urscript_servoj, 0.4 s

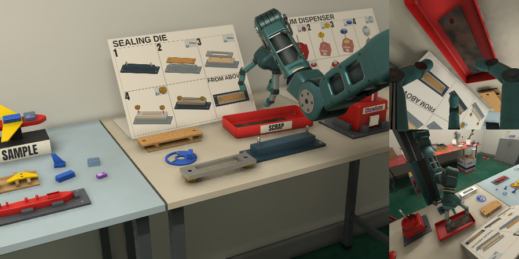R joints 27 47 80 -30 -89 -118, 607 -313 108, 35 -7 -93, 4 100 -6, 82, tips 0 -49 153, 42 25 153, -43 25 152. Torso joints 565. Base. Camera -109 801 517, 61 -70 -37, -76 -65 -4
servoj([0.4692, 0.8135, 1.4002, -0.5297, -1.5502, -2.0539])
rq_move(114)
set_thumb([0.000, -0.049, 0.153])
set_index([0.042, 0.025, 0.153])
set_middle([-0.043, 0.025, 0.152])
set_torso([0.565])
set_base([0.000, 0.000, 0.0000])

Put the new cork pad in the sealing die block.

servoj([0.4174, 0.6694, 1.6179, -0.6711, -1.4170, -1.9679])
rq_move(115)
set_thumb([0.000, -0.049, 0.152])
set_index([0.042, 0.024, 0.152])
set_middle([-0.043, 0.024, 0.152])
